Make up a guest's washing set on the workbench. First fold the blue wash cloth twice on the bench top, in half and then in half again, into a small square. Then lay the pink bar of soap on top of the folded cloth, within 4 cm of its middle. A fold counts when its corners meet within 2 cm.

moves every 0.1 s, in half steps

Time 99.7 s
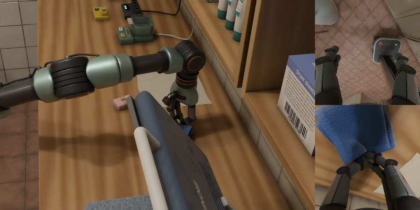C537 R523719519497600504429495570000t500495646i512505648m488501647e450660488 L297723634500600500583500444126t500575645i512426647m488426647e225649605

R482454480502492494500
R480458480502496494500
R476460482500498492500
R474464484498500492500
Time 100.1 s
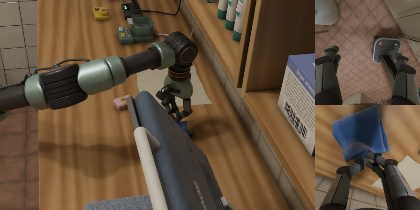C537 R519709514503600505426499567000t500495646i512505648m488501647e446659478 L297723634500600500583500444126t500575645i512426647m488426647e225649605

R478478492
R488496500
R498518508500500504500
R506532512500498506500
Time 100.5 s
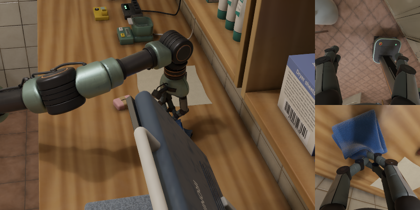C537 R517709514503600505426499567000t500495646i512505648m488501647e445660474 L297723634500600500583500444126t500575645i512426647m488426647e225649605

R504524508
R500506502500500502500
hold
hold
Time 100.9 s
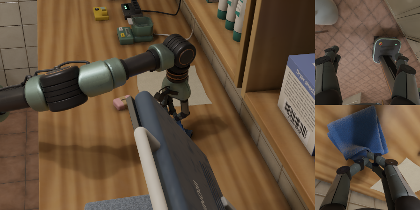C537 R517712515501600504426498567000t500495646i512505648m488501647e447660477 L297723634500600500583500444126t500575645i512426647m488426647e225649605

hold
hold
hold
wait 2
R506508504500506502500
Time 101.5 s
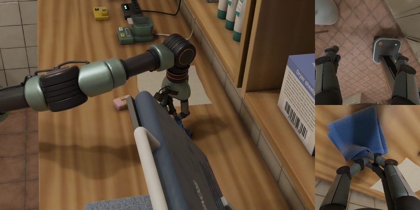C537 R518712516501600504426498567000t500495646i512505648m488501647e447660477 L297723634500600500583500444126t500575645i512426647m488426647e225649605

R512520510500510504500
R514526512500508504500
R510522510500504502500
R508518506498500502500
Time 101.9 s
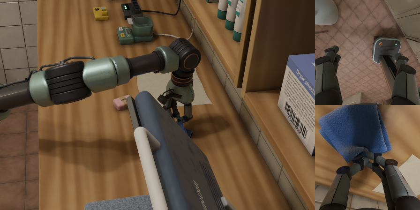C537 R520717518498600504430496571000t500495646i512505648m488501647e449660483 L298723634500600500583500444126t500575645i512426647m488426647e225649605

R504514506498500502500
R502508504
R500502500500500500500
R498498498
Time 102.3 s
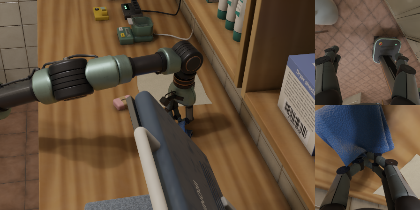C537 R521720519497600503430496571000t500495646i512505648m488501647e450660486 L297723634500600500583500444126t500575645i512426647m488426647e225649605

hold
Rm500492496
Rt500503497i500497497m500501498
R500498498t500487500i500513499m500511500
R502496498t500478500i500523499m500523500
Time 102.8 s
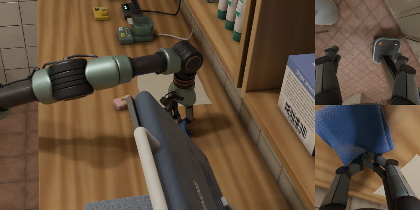C537 R521720519497600503430496571000t500494645i512506647m488502646e450660486 L297723634500600500583500444126t500575645i512426647m488426647e225649605

R502496498i500522500
R500496498t500484500i500516500m500520500
R500494498i500507500m500512500
R500488498t500496500
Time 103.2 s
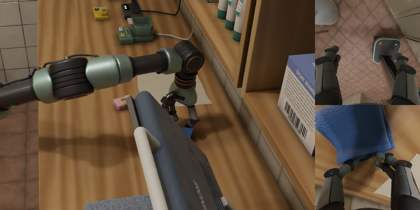C537 R522719519497600503430496571038t500471646i512528647m488525646e450660487 L297723634500600500583500444126t500575645i512426647m488426647e225649605

R500484498
R502476500496500496500
R506468504492500494500
R512468508494498494500
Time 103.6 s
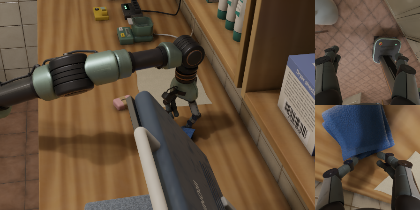C537 R523715519499600501430499571044t500469646i512529647m488530646e449658490 L297723634500600500583500444126t500575645i512426647m488426647e225649605

R518474512498494498500
R520482510500492500500
R518488508500492500500
R508494504
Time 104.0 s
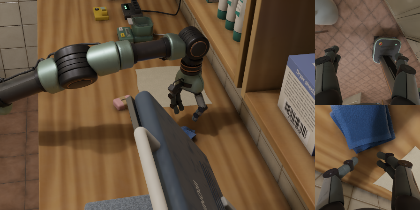C537 R527711521500600499427500568044t500469646i512529647m488530646e451659499 L297723634500600500583500444126t500575645i512426647m488426647e225649605

hold
hold
hold
R494504462506532500500t500497500i500504500m500503500
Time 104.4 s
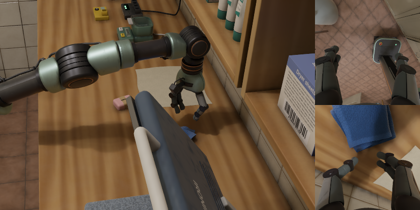C537 R528711521500600500426500567044t500469646i512529647m488530646e451659500 L297723634500600500583500444126t500575645i512426647m488426647e225649605

R490508428510562502500
R488512416512572504500i500503500
R488512426510564506500
R490512442508552506500
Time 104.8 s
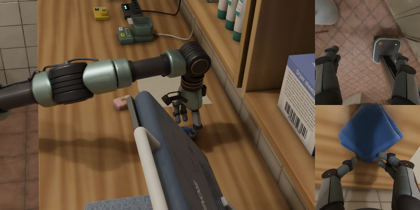C537 R526713508499600507459494591049t500466646i512533647m488532646e450662482 L297723633500600500583500444126t500575645i512426647m488426647e225649605

R492512456504540504500
R494512474502522502500
R496512490500508502500
R498512498500502500500
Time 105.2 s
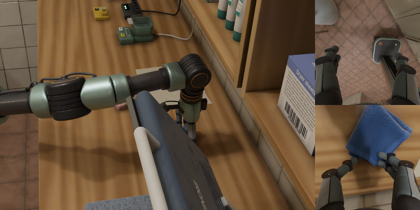C537 R525717500498599510482489598049t500466646i512533647m488532646e449666476 L297723634500600500583500444126t500575645i512426647m488426647e225649605

R498514500
R498514498
R498514498
R498514498
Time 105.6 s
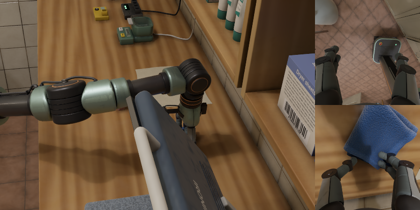C537 R526720500499599510483490598049t500466646i512533647m488533646e449668474 L297723634500600500583500444126t500575645i512426647m488426647e225649605

R496514500
R496508500
hold
hold
